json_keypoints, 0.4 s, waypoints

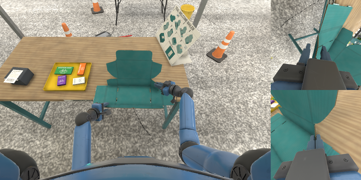R 621 -148 862, 62 63 -48, 70 -71 -3, 6. L 464 184 839, 64 -29 -71, 74 -1 67, 34. Base. Head 0 57. Camera 100 0 1609, 54 0 -84, 0 -100 0
{"right": {"points": [546.8, -223.1, 919.7, 611.4, -138.5, 862.6, 629.8, -157.2, 861.9]}, "left": {"points": [386.9, 219.3, 924.4, 483.6, 184.1, 857.2, 443.8, 184.6, 821.1]}, "base": [0.0, 0.0, 0.000], "head": [-0.001, 1.002]}

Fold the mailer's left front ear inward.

{"right": {"points": [547.3, -223.2, 919.2, 613.6, -140.7, 861.8, 627.8, -155.0, 861.2]}, "left": {"points": [387.6, 219.2, 923.2, 471.9, 184.9, 844.3, 457.0, 185.1, 830.9]}, "base": [0.6, 0.1, 0.000]}
